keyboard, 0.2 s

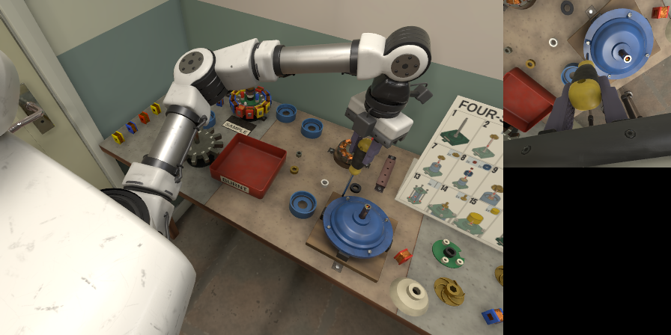R 234 453 411, -1 100 -1, 53 0 -85, 30. Base. Camera 1499, 0 77 63, 100 1 0

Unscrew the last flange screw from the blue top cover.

> a14 s7 e24 x10
